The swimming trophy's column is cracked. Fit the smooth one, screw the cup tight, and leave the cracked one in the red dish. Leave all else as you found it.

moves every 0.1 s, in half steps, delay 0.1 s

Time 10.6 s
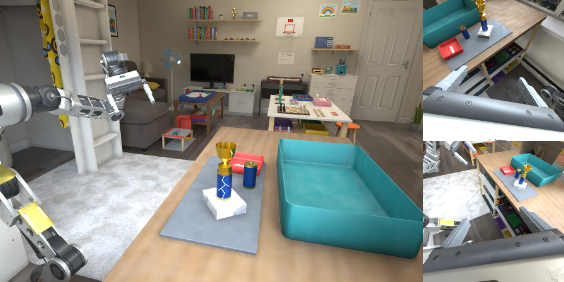C520 R390525345556555562582476447110e322554291 L439545457550566444415524453110e390564529

hold
R500496500 L500496500
R500486500e500486500 L500486500e500486500
R500472500e497470500 L500472500e500472500
R500458500e502460501 L500458500e500458500
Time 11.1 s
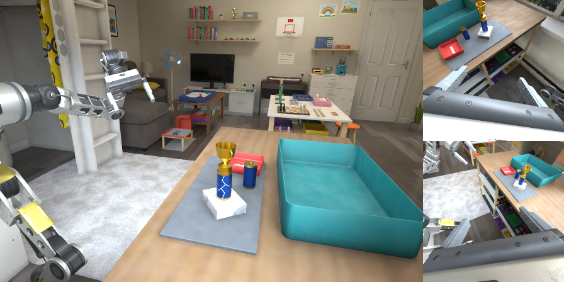C520 R390523345556555562582476447110e322552291 L439543457550566444415524453110e390563529

R500448500e507454501 L500450500e500448503
R500448500e506450499 L500448500e500446503
R500456500e500456500 L500454500e502454501
R500460500e500460500 L500460500e500460500
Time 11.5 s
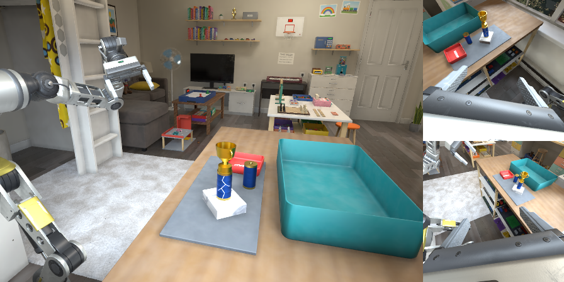C520 R390512345556555562582476447110e323542291 L439532457550566444415524453110e390552530

R500460500e500462500 L500462500e500462500
R500462500e500462500 L500462500e500462500
R500464500e500462500 L500462500e500462500
R500464500e497464500 L500464500e501466498
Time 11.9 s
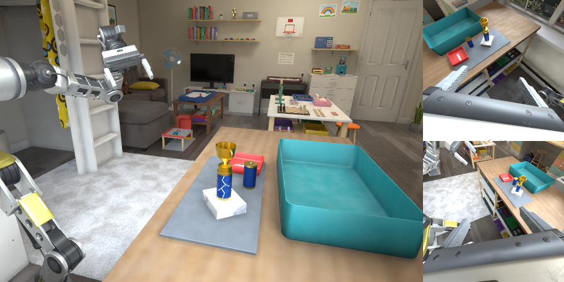C520 R390504345556555562582476447110e323534291 L439523457550566444415524453110e390543530

R500464500e497464500 L500464500e500466497
R500462500e497462500 L500462500e498464499
R500466500e494462501 L500466500e500468497
R500476500e492472501 L500476500e498478496
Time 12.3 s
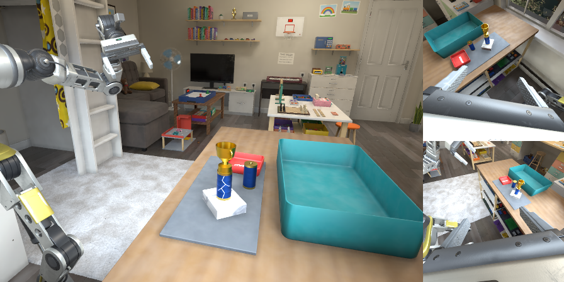C520 R390495345556555562582476447110e323525291 L439515457550566444415524453110e390535530

Re493488499
hold
hold
hold
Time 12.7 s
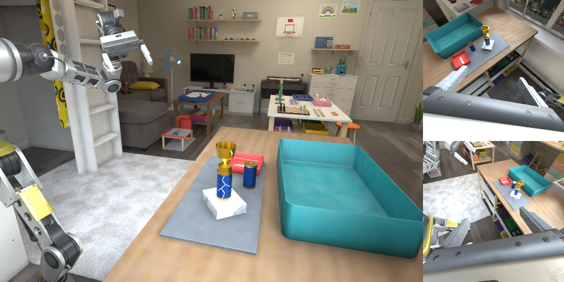C520 R390493345556555562582476447110e321522291 L439513457550566444415524453110e390532529

hold
B501500501
B507500508
B519500521
B532501536
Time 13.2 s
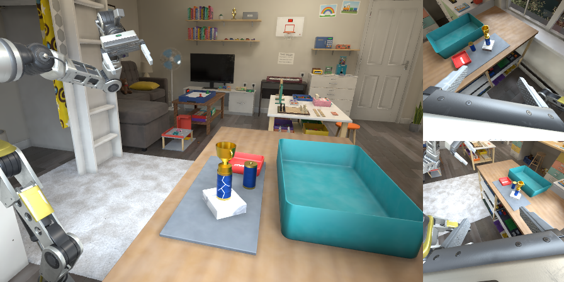C520 R392493345556555563582476448110e324522290 L439513458551566444416524452110e390532529

R507502501 L504502501 B544502548
B553503558
B559503565
B561504568
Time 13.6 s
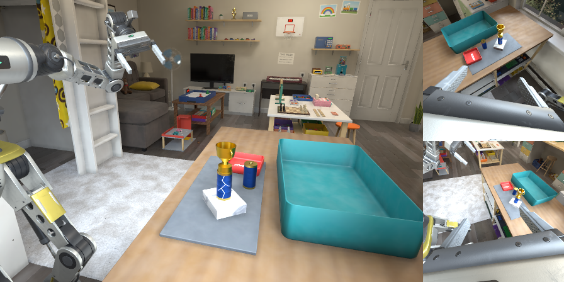C520 R419493350547555570588476460110e359521286 L450513468558566452423524441110e392532532

B560504567
L499500502 B556504563
B550503555
B540502545
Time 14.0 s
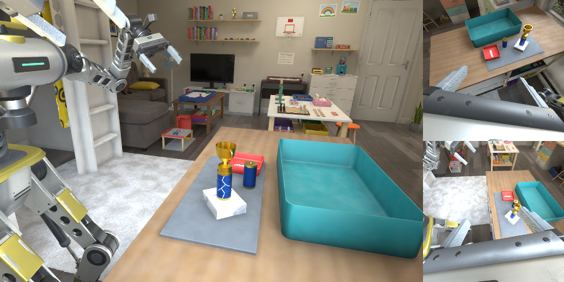C520 R457493364531555578595476479110e411521289 L464513486566566464437524426110e393532536

B528501532
L498498499 B514500517
R495498496 L500498497
R495498496
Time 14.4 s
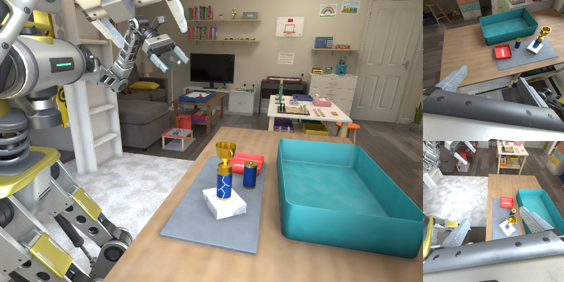C520 R475493374523555580597477489110e437521295 L469513496569566471444524420110e393532539

hold
hold
hold
hold
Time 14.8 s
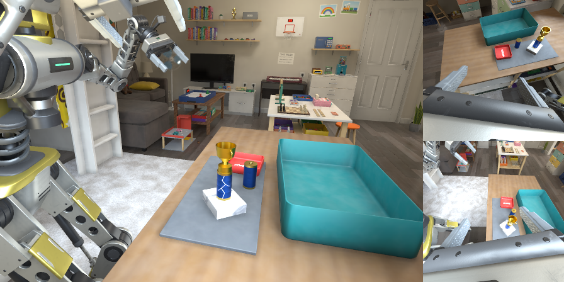C520 R474493373523555580596476488110e436521294 L469513495570566471444524420110e393532539

R506508502498508509500 L504508488499502502500
R511516506498516519500 L511518473497506500500
R517522508497522526500 L517524462497508500500
R521528512495528532500 L519530454496510502500
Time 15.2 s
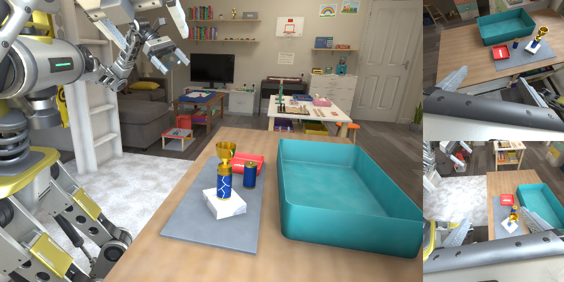C520 R475496374524558578597485481110e436521294 L470515491569566468442523422110e393532539

R524534514495534539500 L525538443494512501500
R527540514492538545500 L528544436493514502494
R530542514493542548500 L528546430493514502500e520482503
R529542515494546546500 L530548427492514501500e538508494
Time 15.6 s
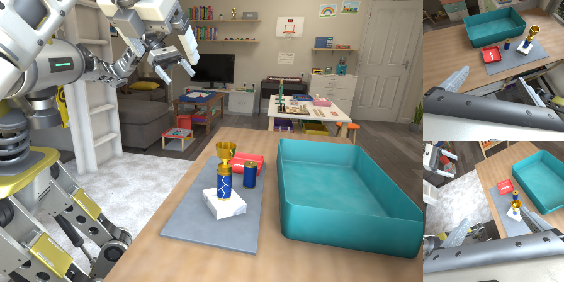C520 R481503377524569568589513456110e441518297 L476524479564566460435518427104e394528540

R528542517492546545500 L531548425492516501500e560540479
R530542516492548545500 L533548424492516501500
R530542516492550542500 L531548422492516504500
R529542515492552539500 L530548424492516504500
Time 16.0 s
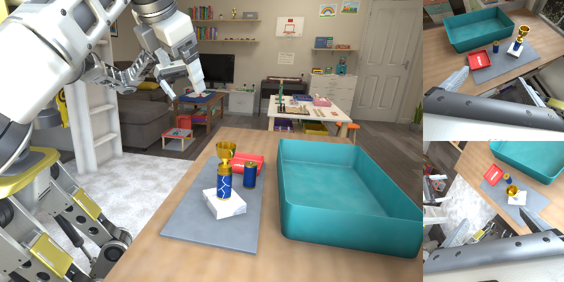C520 R488513380520581556559536427110e448516302 L483535462558564449426513434104e405535536

R529542515491554537500 L530548427493516502500
R529542515490554535500 L530548427492516501500
R527540514489554533500 L530550427492516501500
R529540515489556530470 L530550427493514502500
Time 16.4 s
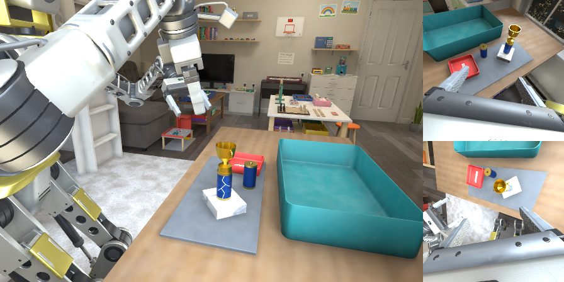C520 R494522384516589542514540409110e454515309 L489546446549561438418508443104e417546526

R530540514488558528500 L529552428493514502500
R529540515486558527500e525484536 L528552430493512502500
R529540515487560523500e522476533 L528556433494512501500
R529540515487560520500e521482535 L527556434494512501500
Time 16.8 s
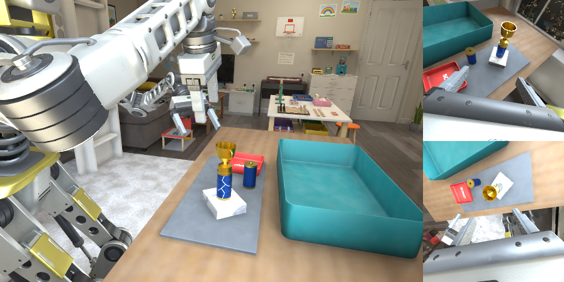C520 R500531387511596526466529410080e460513317 L496558430541559431413504451104e425555515

R527540514485560519500e523478539 L525558436496510502500
R527538514484560518500e522482543 L524558440496508502500
R526534513484556513500e521490545 L521552448496506502500
R523532513486550512500e518488542 L519548454497506500500
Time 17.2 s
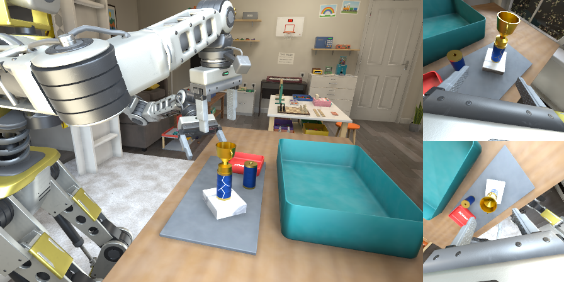C520 R507540390506599511427512433080e465509326 L501570416535557426409501458104e430560503

R518526509488542508500e514482537 L516538464497504500500
R515520507492534507500e510488529 L512532472
R511514506493524505500 L508522481500502500500
R506508505495514503500 L506510487
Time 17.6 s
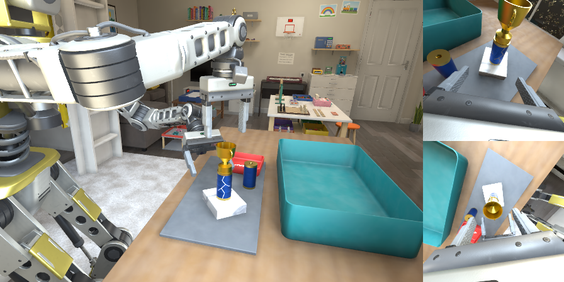C520 R511545392501600502410502457080e468506334 L505579408533556424408500461104e432564496

R502506501499506502500 L502506494
R500502500
R500500500500500500500
hold
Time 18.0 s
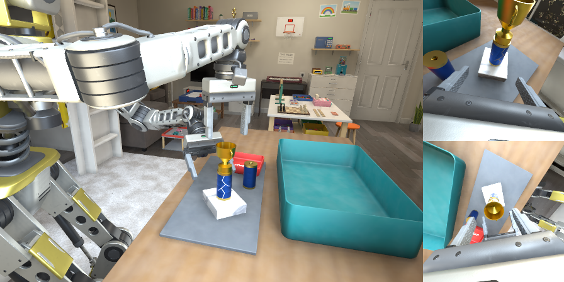C520 R511546393500600500408500461080e469506336 L505580407532556424408500461104e433564494

hold
hold
hold
R500510500 L504510488
R500520497 L510518475
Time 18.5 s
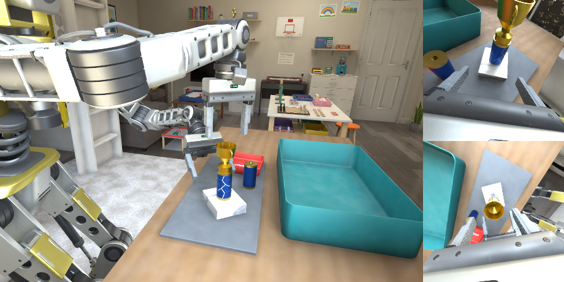C520 R511546393500600500408500461080e469506336 L505580407532556424408500461104e433564494

R500528497 L513524464
R501530498 L515528461
R500532500 L515528461
R500530500 L516526464
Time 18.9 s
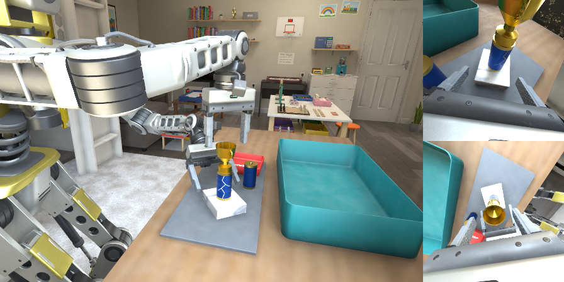C520 R511552392500600500408500461080e469509335 L508586399532556424408500461104e435565488

R500526500 L514522470
R500520500 L509518476
R500510500 L506510487
hold
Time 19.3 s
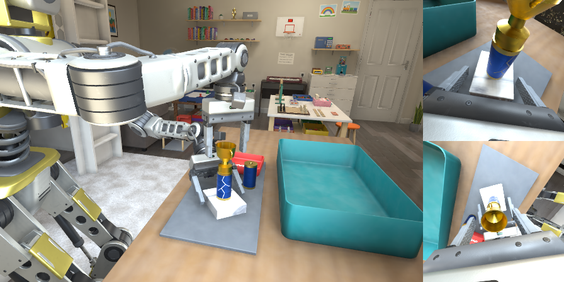C520 R511558392500600500408500461080e469512335 L511590393532556424408500461104e437565481

hold
R500500500500500500460 L500498500499500502460
R500500500500500500460 L500500500499500502460
R500500500500500500460 L500500500500500500460
